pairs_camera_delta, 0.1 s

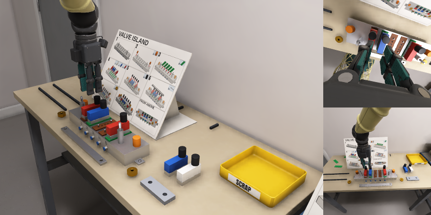R -226 -69 1044, 0 89 45, 64 34 -69, 28. Camera 570, 0 -89 -45

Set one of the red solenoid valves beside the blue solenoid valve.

position x=-14 y=+8 z=+18 rotation rx=+0.4 ry=-0.2 rz=+0.2
